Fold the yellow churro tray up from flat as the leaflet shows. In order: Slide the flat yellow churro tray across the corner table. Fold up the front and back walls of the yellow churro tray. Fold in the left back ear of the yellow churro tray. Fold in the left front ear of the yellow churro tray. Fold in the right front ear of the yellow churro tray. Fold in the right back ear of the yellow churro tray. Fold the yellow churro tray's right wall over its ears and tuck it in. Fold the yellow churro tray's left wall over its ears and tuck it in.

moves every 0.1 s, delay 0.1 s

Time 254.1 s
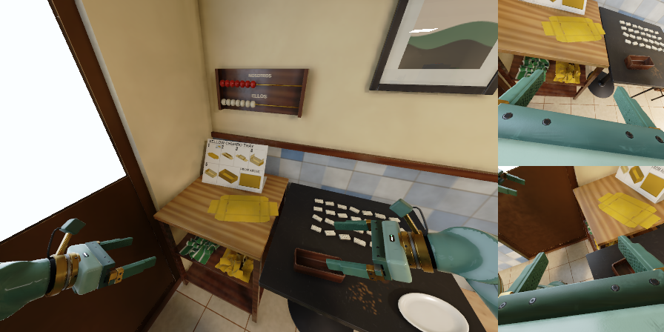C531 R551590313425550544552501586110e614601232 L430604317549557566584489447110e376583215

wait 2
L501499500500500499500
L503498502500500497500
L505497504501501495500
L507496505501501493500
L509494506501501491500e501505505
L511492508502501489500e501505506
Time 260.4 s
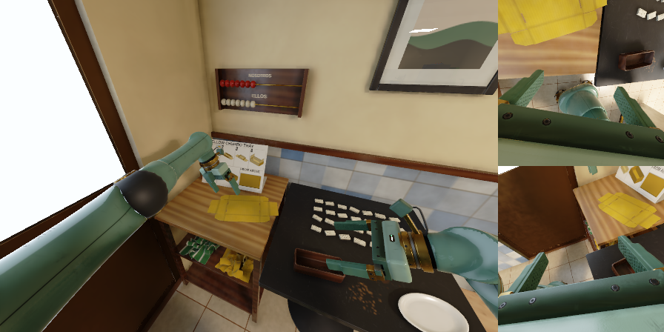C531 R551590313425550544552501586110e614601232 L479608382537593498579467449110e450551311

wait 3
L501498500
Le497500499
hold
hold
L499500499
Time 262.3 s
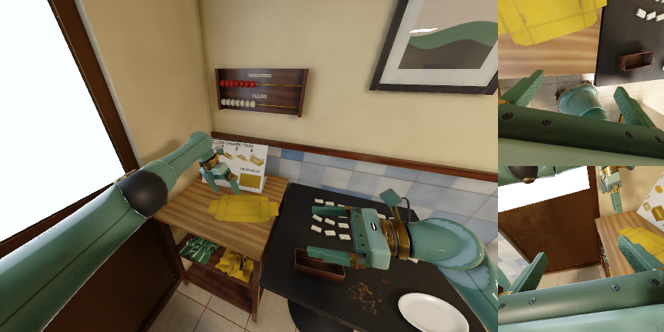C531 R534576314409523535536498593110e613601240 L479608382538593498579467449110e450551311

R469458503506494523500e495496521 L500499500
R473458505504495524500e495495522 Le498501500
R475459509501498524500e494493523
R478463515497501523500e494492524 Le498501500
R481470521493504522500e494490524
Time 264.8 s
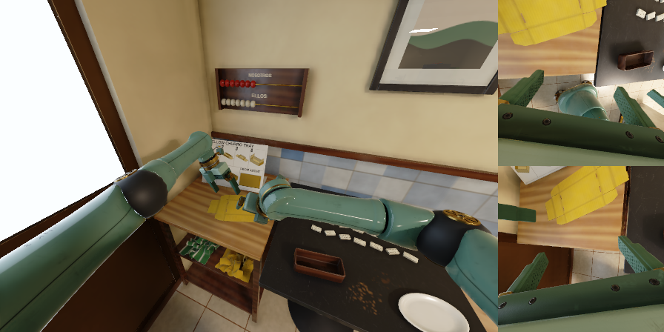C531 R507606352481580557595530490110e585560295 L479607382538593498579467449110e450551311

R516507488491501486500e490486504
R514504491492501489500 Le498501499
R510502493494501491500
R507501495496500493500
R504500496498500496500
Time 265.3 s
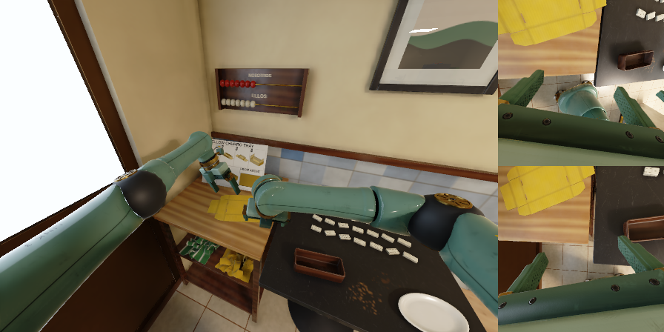C531 R515610347503590544599504486110e580553297 L479607382538593498579467449110e449551311

hold
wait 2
R500500500
hold
B502501500
B505501501
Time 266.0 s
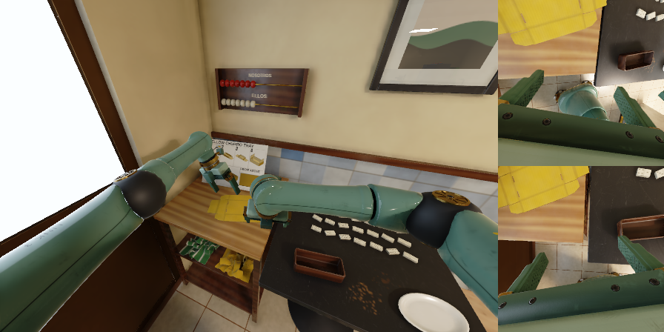C531 R516611347506590542599500486110e580553298 L479607382538593498579467449110e449551311

B507502502
B508503502
B510503502
B512503502
B514504503
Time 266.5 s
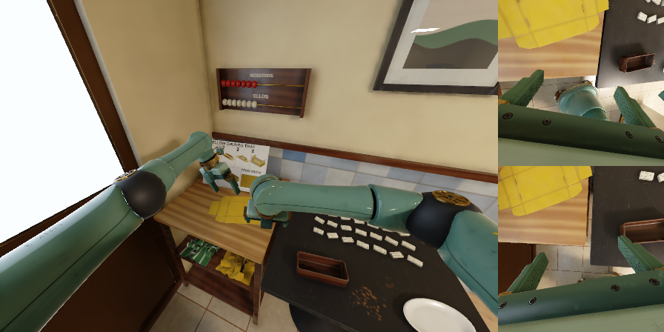C531 R516611347506590542599500486110e580553298 L479607382538593498579467449110e450551311

B516505503
B517505503
B519505504
B520506504
B521506504
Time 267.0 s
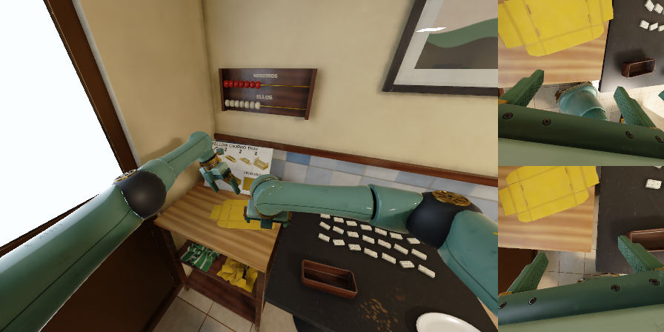C531 R516611347506590542599500486110e580553298 L479607382538593498579467449110e449551311

B522507504
B523507505
B524507505
B525507505
B524507505
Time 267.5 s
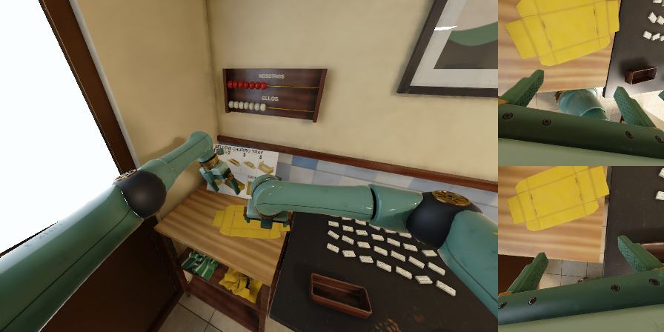C531 R516611347506590542599500486110e580553298 L479607382538593498579467449110e449551311

B524507505
B525507505
B525508505
B524507505
B524507504
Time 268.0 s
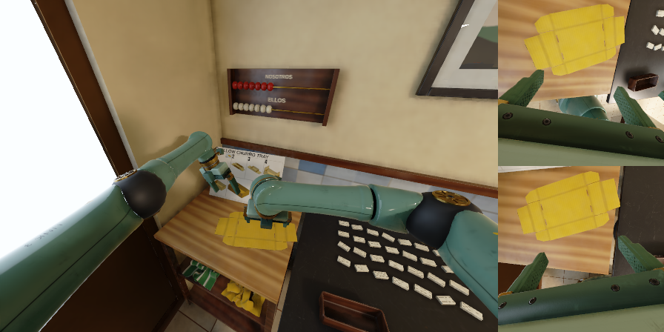C531 R516611347506590542599500486110e579553298 L479607382537593498579467449110e449551311

B523507504
B522507504
B521506505
R500499499 B520506504
B519505504
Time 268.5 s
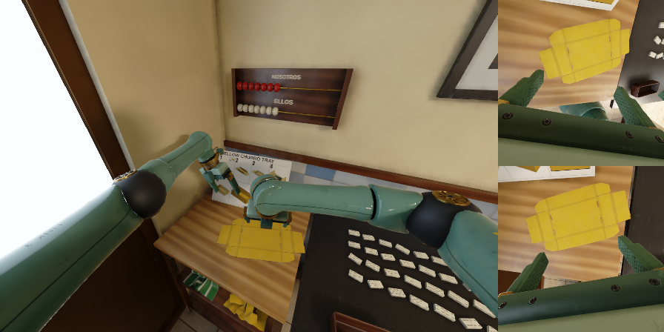C531 R516611347506590542599500486110e580553298 L479607382538593498579467449110e449551311

B518505504
B516505503
B514504502
B513504503
B511503503
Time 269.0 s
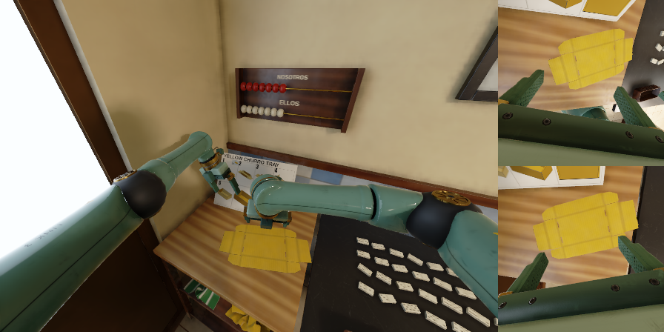C531 R516611347506590542599500486110e580553297 L479608381538593498579466449110e450551311

B509502502
B507502501
B505502501
hold
hold
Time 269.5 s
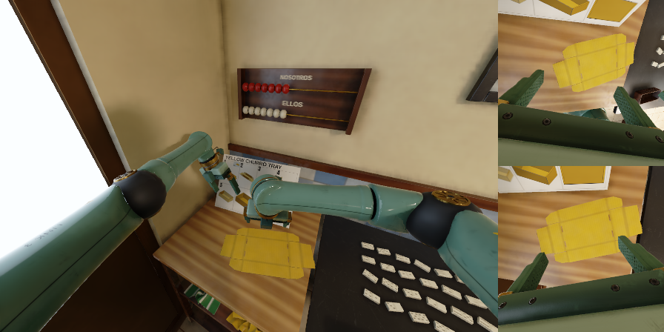C531 R516611347506590542599500486110e580553297 L479607382538593498579467449110e449551311

hold
hold
hold
hold
R500502499 L500502499e495505501
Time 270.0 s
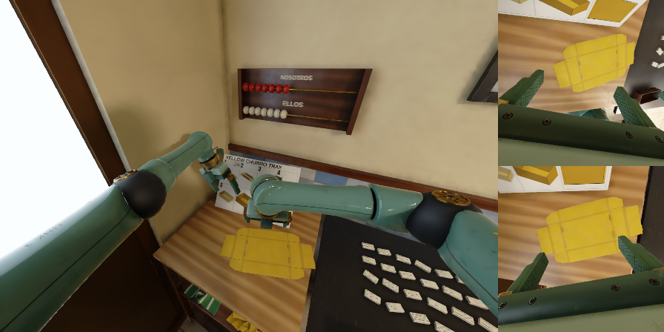C531 R516611347506590542599500486110e580553298 L479607382538593498579467449110e449551311

R500507499e500508501 L500507499e488514502
R500514500e501515503 L500514500e483524503
R500519501e501520504 L500519501e483531504
R500524500e502523505 L500524501e486535504
R500525500e501525505 L500525500e489536504
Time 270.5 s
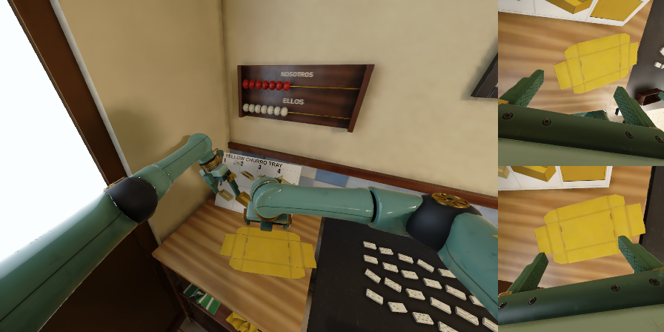C531 R516612345506591542599500486110e580554297 L479609380537593497579467449110e443555311

R500523499499500500500e501524505 L500524499e491534503
R500519499e502520505 L499520499e491530503
R500517500e502517505 L500517500e492527504
R500518500e502518506 L500517499e492528504
R500519499e502519506 L500518499499500500500e492528504
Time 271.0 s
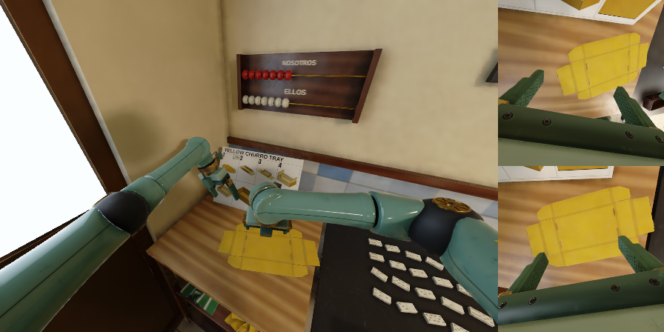C531 R515613342506591541599500486110e580555296 L479611377537593497579467449110e438562309

R500520499e502521507 L500520500e493529504
R500521500e502522507 L501521500e493532504
R500521500e502522507 L500521500e492533504
R500523499e502523507 L500523499e492534504
R500522499e502523508 L500523499e492533504
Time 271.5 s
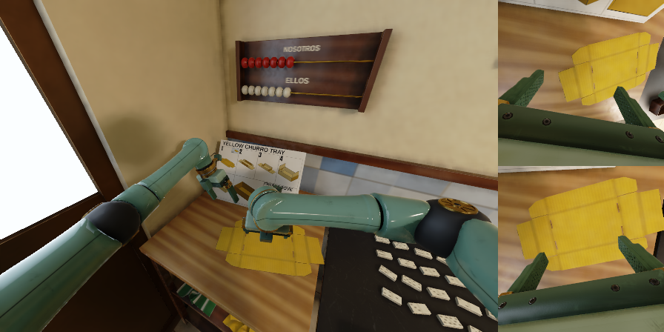C531 R515613337506591541599500486110e581554295 L478610372537593497579466449110e433566306

R500522500e502522508 L500522500e492532504
R500522500e501522509 L500521499e492531504
R500522499e501521509 L500521499e493531504
R500521499e501521509 L500520500e493530504
R500519499e501520509 L500520499500500500500e492530505
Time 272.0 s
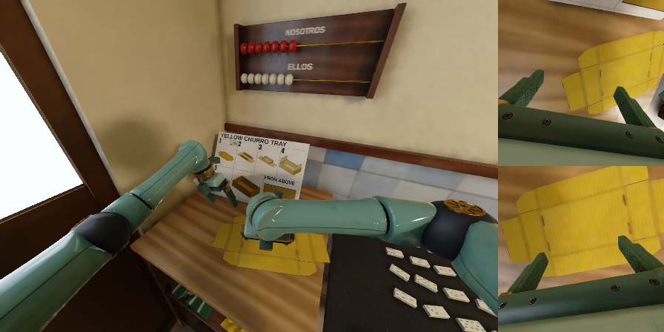C531 R514612331506591541599500486110e581554293 L478609366537593497579466449110e429571302

R500516500e501517510 L500517499e491528505
R500511499501500500500e501511509 L499511499501500500500e492522505
R500505499e500504505 Le495512503
hold
L501498498
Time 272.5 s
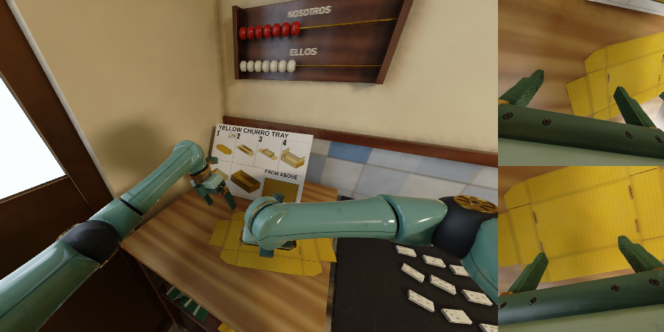C531 R514609325506590542599500486110e582550292 L477606360537593498579467449110e424573299

hold
hold
hold
R505513493500499499480
R510526489
